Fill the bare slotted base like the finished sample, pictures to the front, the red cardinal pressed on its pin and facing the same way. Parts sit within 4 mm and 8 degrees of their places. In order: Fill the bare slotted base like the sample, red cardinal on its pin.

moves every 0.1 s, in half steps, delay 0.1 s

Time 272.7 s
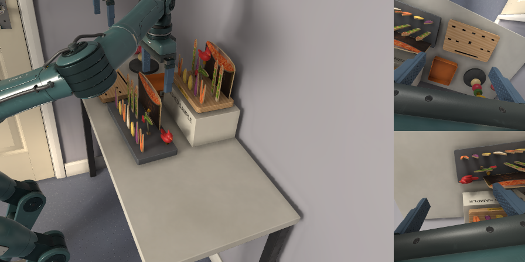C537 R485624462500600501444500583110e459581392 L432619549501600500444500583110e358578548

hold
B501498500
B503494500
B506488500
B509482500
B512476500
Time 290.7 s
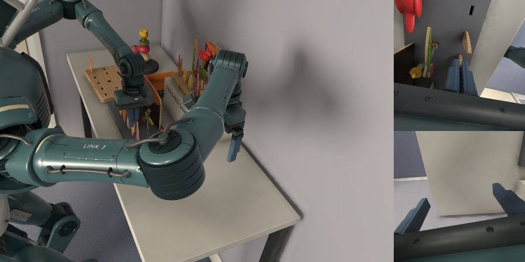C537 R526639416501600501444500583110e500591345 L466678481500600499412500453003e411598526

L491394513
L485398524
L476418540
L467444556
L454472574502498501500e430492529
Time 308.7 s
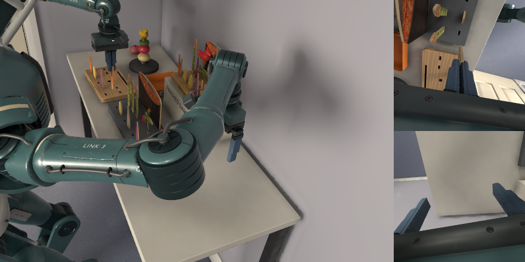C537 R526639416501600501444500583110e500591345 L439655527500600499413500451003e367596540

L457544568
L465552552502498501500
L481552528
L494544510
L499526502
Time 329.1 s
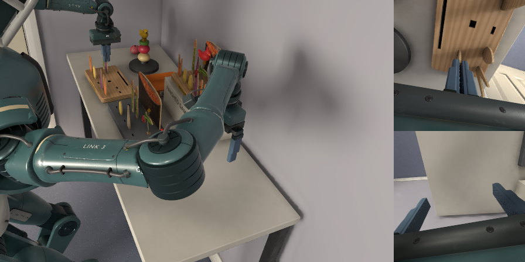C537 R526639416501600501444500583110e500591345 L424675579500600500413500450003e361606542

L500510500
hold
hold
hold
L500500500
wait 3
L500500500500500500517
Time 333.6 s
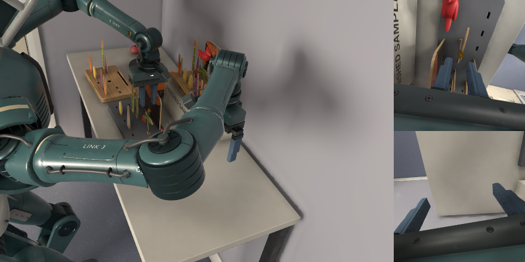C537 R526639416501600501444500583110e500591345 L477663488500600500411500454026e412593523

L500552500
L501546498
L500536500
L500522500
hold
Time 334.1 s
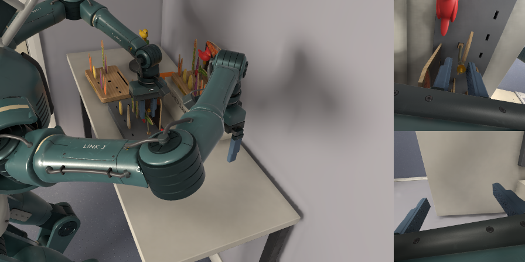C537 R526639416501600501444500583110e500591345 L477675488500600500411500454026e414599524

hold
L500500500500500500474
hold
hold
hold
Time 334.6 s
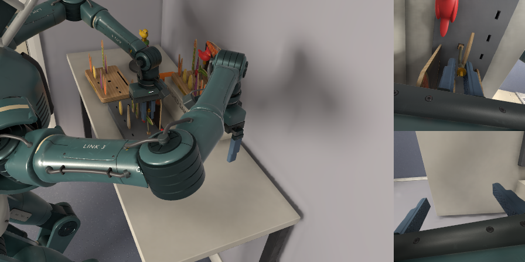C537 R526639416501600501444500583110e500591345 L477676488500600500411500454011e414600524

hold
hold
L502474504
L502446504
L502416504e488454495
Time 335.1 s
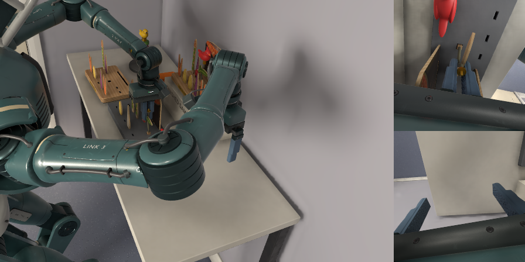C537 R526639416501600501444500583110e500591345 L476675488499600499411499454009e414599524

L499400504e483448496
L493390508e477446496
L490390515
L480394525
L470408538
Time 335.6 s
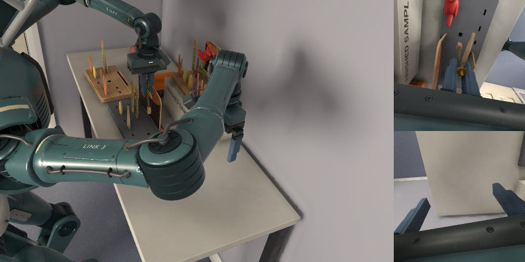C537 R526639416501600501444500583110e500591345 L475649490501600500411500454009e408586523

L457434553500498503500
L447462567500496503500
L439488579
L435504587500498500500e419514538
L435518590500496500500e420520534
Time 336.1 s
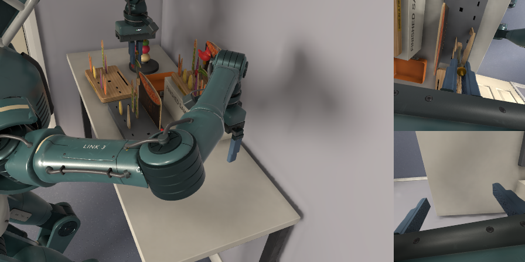C537 R526639416501600501444500583110e500591345 L463634505500600500412500452009e393583530

L441528589e427526529
L444538589500498503500
L447540589500498503500
L449540589500496500500
L451542590
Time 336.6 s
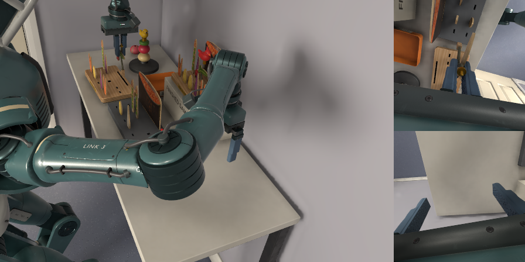C537 R526639416501600501444500583110e500591345 L447641529499600499413499450009e373590538

L452542591
L451542593502498501500e461524506
L454544590e468522504
L455550588500498500500e473524503
L461560578e482524503
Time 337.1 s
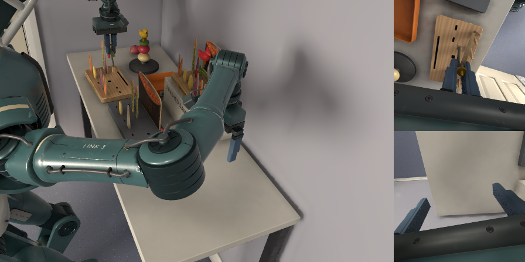C537 R526639416501600501444500583110e500591345 L433654556499600499414499448009e360600541

L468564565
L480560538
L491548516
L499528504502498501500
hold
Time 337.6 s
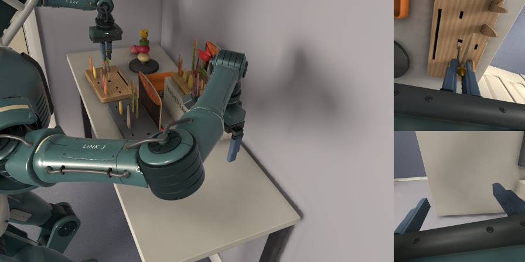C537 R526639416501600501444500583110e500591345 L427668568499600499415499448009e359604541

L501500498500500500500
hold
hold
L501500496499498502500
L501500493497496503500
hold
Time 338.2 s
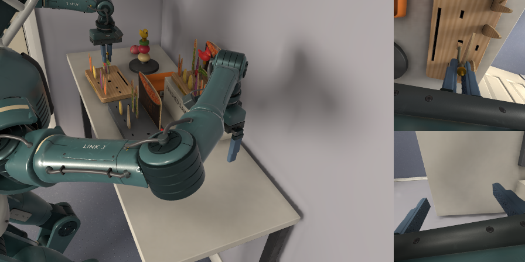C537 R526639416501600501444500583110e500591345 L427670567498600499415498447009e359605541

hold
hold
L500502500
L498504499
L498506499
L498508499
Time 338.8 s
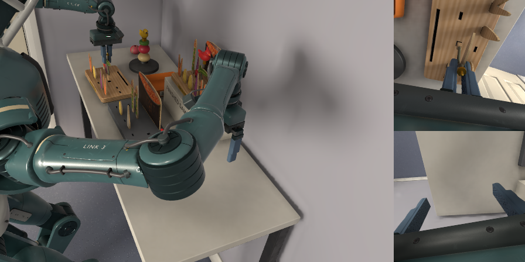C537 R526639416501600501444500583110e500591345 L427670567498600498416497446009e360605541

L500508500
L500510500
L500510500
L500512500
L500516500
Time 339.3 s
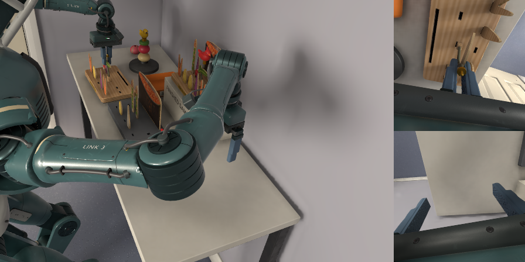C537 R526639416501600501444500583110e500591345 L427672567498600498416497446009e360605541

L502502501
L500502500
hold
hold
hold
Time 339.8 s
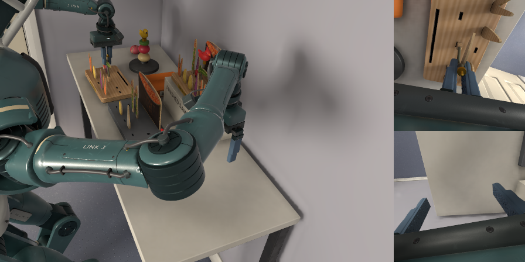C537 R526639416501600501444500583110e500591345 L427672567498600498416497446009e360605541

hold
L500494500
L500488500
L500490500
hold
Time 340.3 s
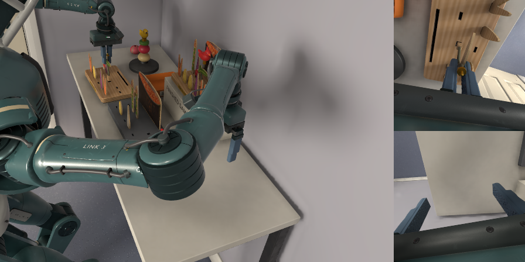C537 R526639416501600501444500583110e500591345 L427670567497600498416497446009e359605541

hold
hold
hold
L500502503
L500506503
L500508500
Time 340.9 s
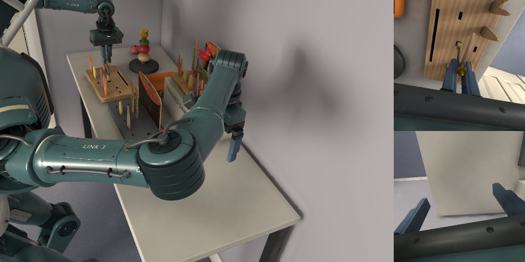C537 R526639416501600501444500583110e500591345 L427670567497600498416497446009e359605541

L500510500
L500510500
L500512500
L500512500
L500510500
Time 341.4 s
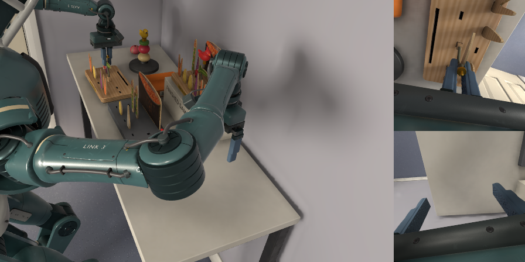C537 R526639416501600501444500583110e500591345 L427673567498600498416497446009e360606541

L500510500
L500512500
L500512500
L500508500
hold
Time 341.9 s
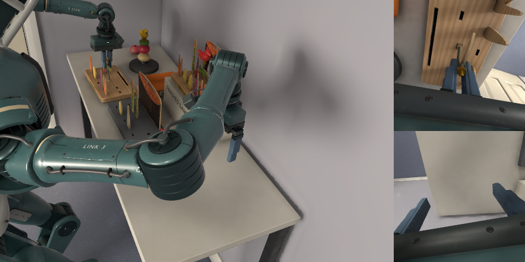C537 R526639416501600501444500583110e500591345 L427676567498600498416497446009e360607542

hold
L500504500500500500517
hold
hold
hold
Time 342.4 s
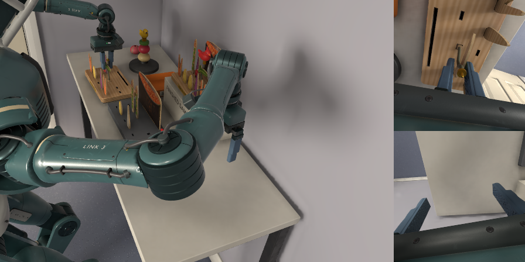C537 R526639416501600501444500583110e500591345 L427677567497600498416497446023e360607542

hold
hold
L500474500
L500446500500500500494
L501428498
L504422495
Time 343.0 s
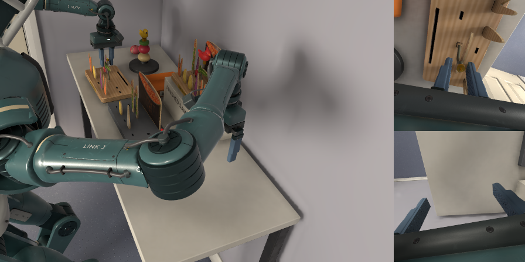C537 R526639416501600501444500583110e500591345 L427669567498600498416497446020e359605541

L514428478
L528436458500502500500e514470496
L541448438
L549456426501504498500
L554466420501504498500
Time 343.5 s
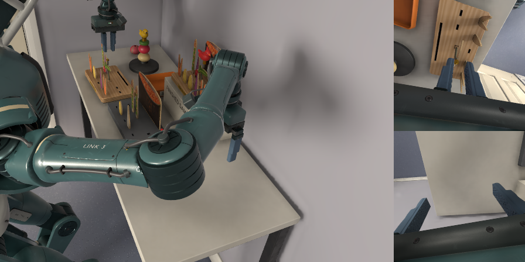C537 R526639416501600501444500583110e500591345 L433653559498600498415497447020e362599541

L555470415501504498500
L555476415500504500500e549476492
L556480414500504500500e555472489
L559492414501504498500e559476487
L558504415500504497500e560484486
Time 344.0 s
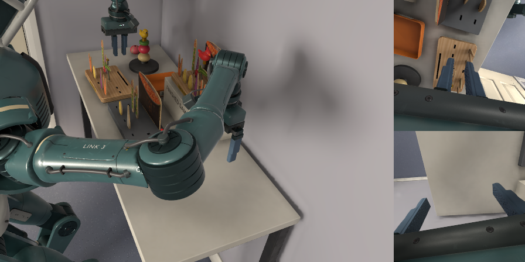C537 R526639416501600501444500583110e500591345 L447645536498600500413498450020e373593539

L554518420500504497500
L546528429500504497500
L532536451
L517536475500502500500
L505524491
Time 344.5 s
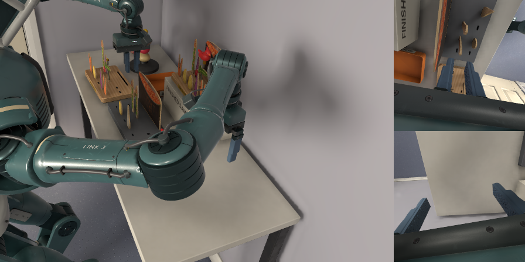C537 R526639416501600501444500583110e500591345 L460650517500600500412500453020e388591535

hold
L500500500
hold
L500502500
L499516502
L499530502
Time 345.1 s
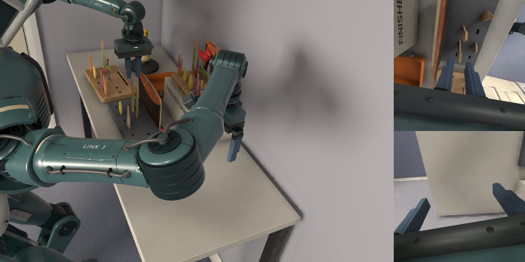C537 R526639416501600501444500583110e500591345 L461654515500600500411500454020e389592535

L499540502
L499542502
L500540500
L500530500
L500516500
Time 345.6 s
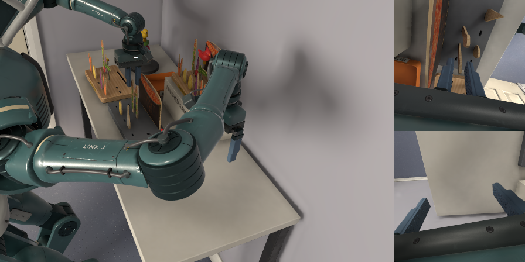C537 R526639416501600501444500583110e500591345 L461663516500600500411500454020e390597536

hold
L500500500
L500500500500500500480
hold
hold
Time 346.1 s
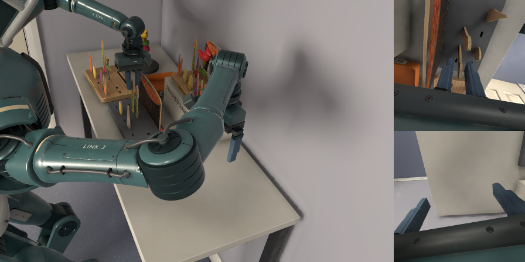C537 R526639416501600501444500583110e500591345 L461666516500600500411500454017e390598536

hold
hold
hold
L500478500e497484497
L499454502e493476496
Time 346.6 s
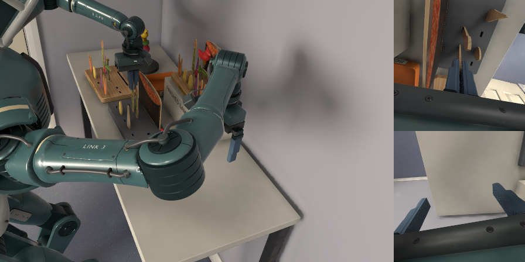C537 R526639416501600501444500583110e500591345 L461665516500600500411500454003e390598536

L494440510e484472497
L486440525
L474444549500498500500
L460454571
L452468586500498500500
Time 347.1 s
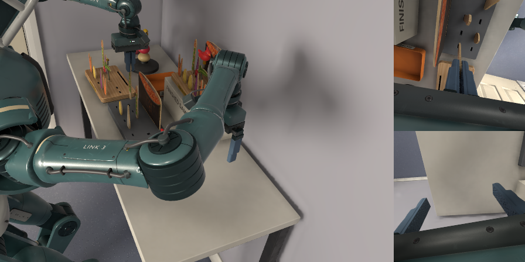C537 R526639416501600501444500583110e500591345 L456650523500600500412500453003e384592536

L448482590500498500500
L447498592500496500500
L448512590
L456532578502498501500e464516505
L467546559502498501500
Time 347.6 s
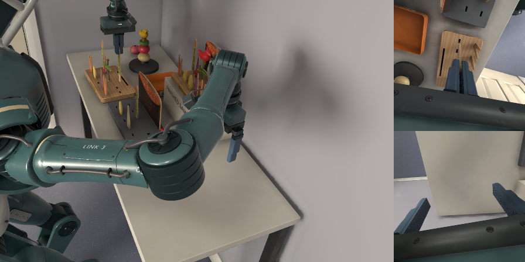C537 R526639416501600501444500583110e500591345 L443649547501600500413500451003e369596540

L481548534
L492544512
L499526502500500500500
hold
hold
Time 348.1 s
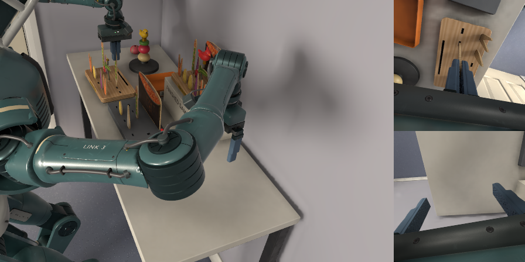C537 R526639416501600501444500583110e500591345 L439659553500600500413500450003e366600541

hold
L501500498
L501502498
L501506498
L500510500
L500510500
L500510500
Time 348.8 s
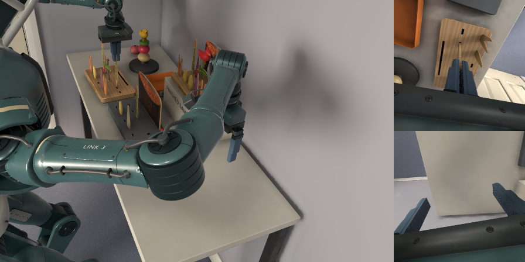C537 R526639416501600501444500583110e500591345 L440660553500600500413500450003e366600541

L500510500
L500512500
L500512500
L500510500
L500510500
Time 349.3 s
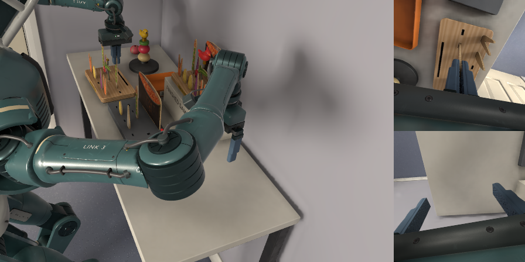C537 R526639416501600501444500583110e500591345 L440663553500600500413500450003e366601541

L500510500
L500510500
L500512500
hold
L500506500
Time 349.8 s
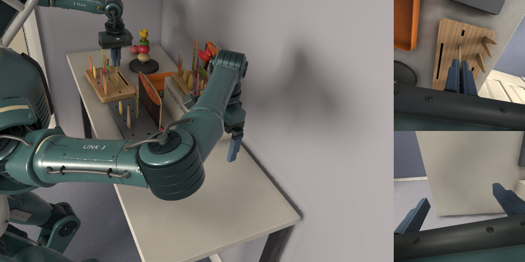C537 R526639416501600501444500583110e500591345 L440665553500600500413500450003e366602541

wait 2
L500502500
L500500500500500500517
hold
L500498500
hold
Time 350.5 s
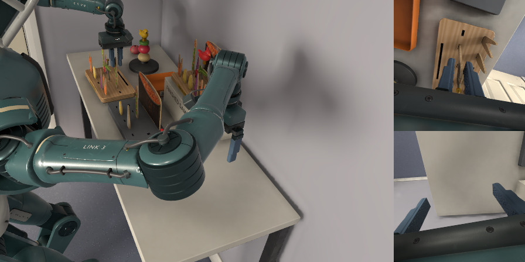C537 R526639416501600501444500583110e500591345 L440665553500600501413500450020e366602541

hold
hold
L500478500
L500456500
L501440498
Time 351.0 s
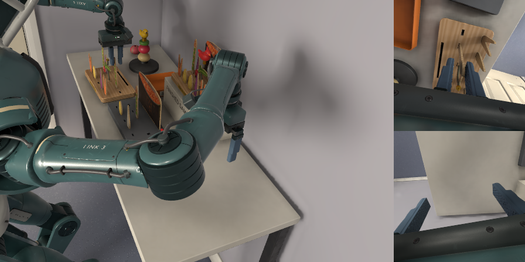C537 R526639416501600501444500583110e500591345 L440662553500600501413500450020e366602541

L501440493
L507448471e502474494
L511462448500502500500
L519486426
L524510415500502500500
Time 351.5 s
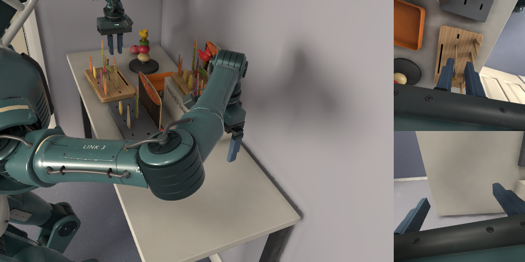C537 R526639416501600501444500583110e500591345 L441649545500600501413501451020e366596540

L526532409499502502500
L525542413
L524552415498502499500e540500497
L523558419
L518564428500502500500
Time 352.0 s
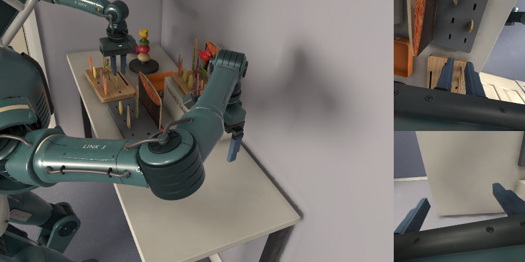C537 R526639416501600501444500583110e500591345 L448659522500600500412500452020e374596539

L514566438
L509558460
L504544480
L502524494
hold
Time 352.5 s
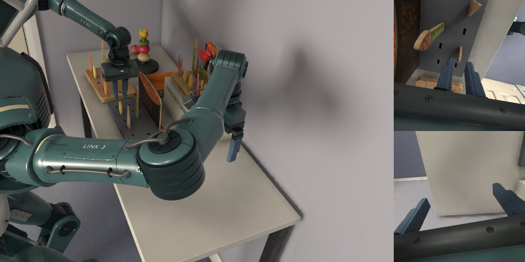C537 R526639416501600501444500583110e500591345 L451674510500600501412500453020e384600539

L500500500
hold
L500502500
L500520500
L500540500
L500548500
L499542502
